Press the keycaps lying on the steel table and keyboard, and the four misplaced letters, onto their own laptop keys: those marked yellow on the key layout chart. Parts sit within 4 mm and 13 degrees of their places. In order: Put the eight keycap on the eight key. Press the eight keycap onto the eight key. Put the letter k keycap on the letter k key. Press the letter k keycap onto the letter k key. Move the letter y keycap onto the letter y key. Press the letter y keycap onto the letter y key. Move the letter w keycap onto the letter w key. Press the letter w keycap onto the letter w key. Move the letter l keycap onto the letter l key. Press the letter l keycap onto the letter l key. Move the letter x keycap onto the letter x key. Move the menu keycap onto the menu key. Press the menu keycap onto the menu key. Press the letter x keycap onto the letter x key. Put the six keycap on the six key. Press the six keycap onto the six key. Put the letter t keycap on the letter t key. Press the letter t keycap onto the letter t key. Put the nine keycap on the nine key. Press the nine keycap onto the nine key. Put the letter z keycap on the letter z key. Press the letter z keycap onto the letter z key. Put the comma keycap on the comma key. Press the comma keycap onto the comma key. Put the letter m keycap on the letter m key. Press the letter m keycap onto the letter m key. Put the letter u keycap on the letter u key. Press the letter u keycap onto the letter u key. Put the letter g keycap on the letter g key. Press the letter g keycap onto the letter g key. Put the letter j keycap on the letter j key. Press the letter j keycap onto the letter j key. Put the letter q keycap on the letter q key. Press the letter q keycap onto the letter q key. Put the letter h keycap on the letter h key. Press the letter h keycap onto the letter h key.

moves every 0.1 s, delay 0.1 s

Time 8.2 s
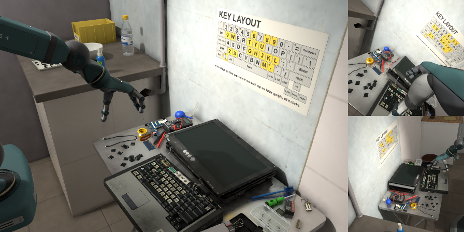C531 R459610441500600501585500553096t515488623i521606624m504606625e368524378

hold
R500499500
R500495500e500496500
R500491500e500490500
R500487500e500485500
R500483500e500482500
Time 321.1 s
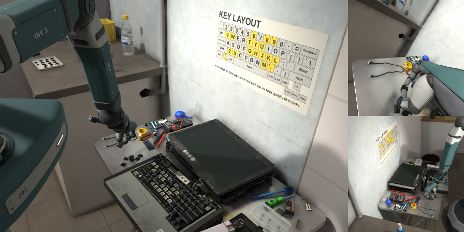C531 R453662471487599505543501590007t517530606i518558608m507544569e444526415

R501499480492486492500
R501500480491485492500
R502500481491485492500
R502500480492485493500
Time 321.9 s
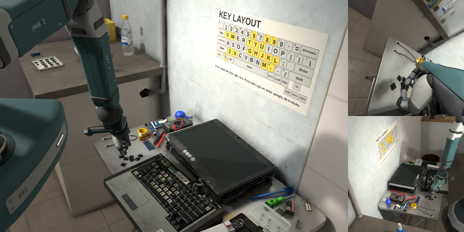C531 R455661453515597481501519598007t517530606i518558608m507544569e445519413

R501500480492484495500
R501500480492484495500
R502500480492484495500
R502500480492484496500
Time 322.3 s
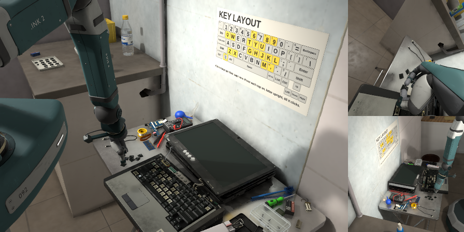C531 R456661444528592475480532593007t517530606i518558608m507544569e445517412

R502500480492484496500
R502500480492484497500
R501500480493483497500
R501500480493483497500
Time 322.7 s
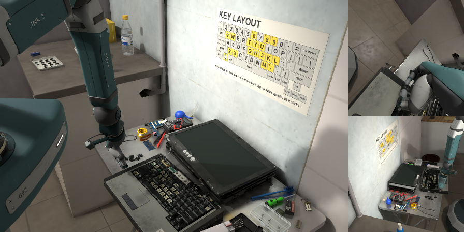C531 R457661435540587472460544581007t517530606i518558608m507544569e446515411

R502500479493483498500
R502501481493484498500
R501506487495490499500
R501510493498495500500
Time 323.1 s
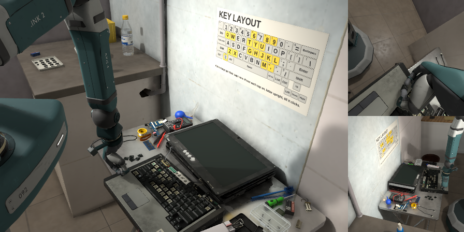C531 R458661427550583476443553563007t517530606i518558608m507544569e447515411

R501507497499498500500
hold
R500500500
hold
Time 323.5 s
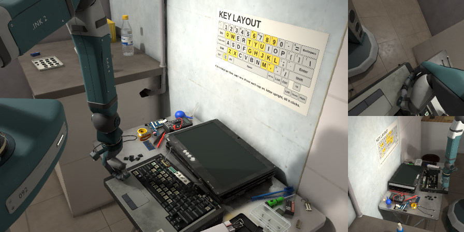C531 R459664425552582476440554559007t517530606i518558608m507544569e447517411

Rt500501499i500498499
Rt500500499i500499500
Rt500499500i500501500
Rt500496500i500503500
Rt499494502i499506500
